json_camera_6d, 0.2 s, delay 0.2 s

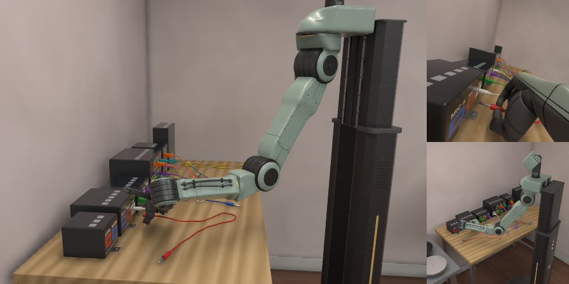R -211 248 1203, -37 78 51, 20 -47 86, 0, tips 23 41 128, 25 67 131, 8 54 76, -13 51 67. Base. Camera 525, 1 -98 -20
{"arm": {"position": [-0.211, 0.248, 1.203], "rotation": [-0.908, -0.418, -0.020, 0.199, -0.474, 0.858], "gripper": 0.000, "thumb": [0.023, 0.041, 0.128], "index": [0.025, 0.067, 0.131], "middle": [0.008, 0.054, 0.076], "ring": [-0.013, 0.051, 0.067]}, "base": [0.000, 0.000, 0.000]}

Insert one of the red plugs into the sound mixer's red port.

{"arm": {"position": [-0.226, 0.246, 1.203], "rotation": [-0.921, -0.389, -0.034, 0.169, -0.475, 0.864], "gripper": 0.000, "thumb": [0.023, 0.048, 0.125], "index": [0.026, 0.060, 0.128], "middle": [0.008, 0.054, 0.077], "ring": [-0.013, 0.051, 0.067]}, "base": [0.000, 0.000, 0.000]}
